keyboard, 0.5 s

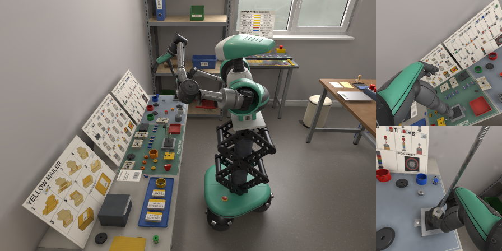R -102 866 1852, -21 93 -31, -85 -1 53, 12, tips 15 28 124, 15 65 126, 7 44 66, -10 42 59, -22 40 54. L -152 521 1366, 0 100 0, 100 0 -6, 96, tips 15 12 123, 21 -106 124, 4 -106 125, -13 -107 122, -28 -104 102. Base. Camera 942, -1 55 84, 100 1 0

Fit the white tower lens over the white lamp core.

R> z10 thumb 0 -7 0 index 0 8 0 middle 0 -2 4 ring -1 0 5 little -1 -1 3
